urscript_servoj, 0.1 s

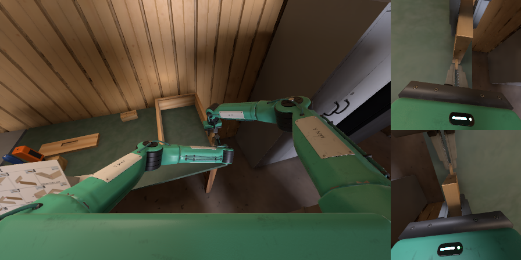R joints 79 14 -117 62 -86 59 -145, 685 -107 868, 0 -1 -100, -24 97 -1, 22. L joints 54 -7 -101 65 12 -79 105, 605 -126 828, 68 15 -71, 20 -98 -1, 6. Torso joints 787. Base. Head 0 50. Camera 135 -1 1573, 64 0 -77, 0 -100 0
servoj([1.3874, 0.2475, -2.0394, 1.0777, -1.4965, 1.0379, -2.5317]) # right
rq_move(204) # right
servoj([0.9341, -0.1208, -1.7599, 1.1300, 0.2149, -1.3740, 1.8300]) # left
rq_move(241) # left
set_torso([0.787])
set_base([0.000, 0.000, 0.0000])
set_head([-0.0014, 0.8730])

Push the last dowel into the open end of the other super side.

servoj([1.3883, 0.2595, -2.0382, 1.0972, -1.4968, 1.0303, -2.5273]) # right
rq_move(255) # right
servoj([0.9379, -0.1186, -1.7574, 1.1199, 0.2139, -1.3605, 1.8212]) # left
rq_move(255) # left
